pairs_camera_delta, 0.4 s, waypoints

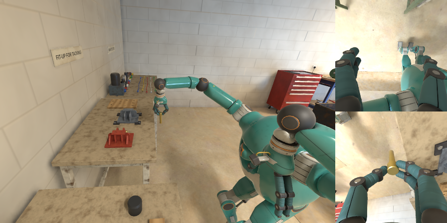R -47 10 1116, 1 77 64, -97 -14 19, 14, tips 0 -14 145, 12 18 146, -12 16 146. L 293 230 474, -5 90 43, -11 -43 89, 126, tips 0 75 145, 12 -74 147, -12 -74 147. Base. Camera 619, 5 -90 -43

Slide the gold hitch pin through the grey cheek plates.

R: position x=+0 y=+0 z=+0 rotation rx=+0.0 ry=-0.6 rz=+0.3 grip=-13 thumb thumb_x=+0 thumb_y=+30 thumb_z=-17 index index_x=+0 index_y=-26 index_z=-12 middle middle_x=+0 middle_y=-24 middle_z=-12 | L: position x=+0 y=+0 z=+1 | base forward=-11 left=+23 turn_left=+0.0
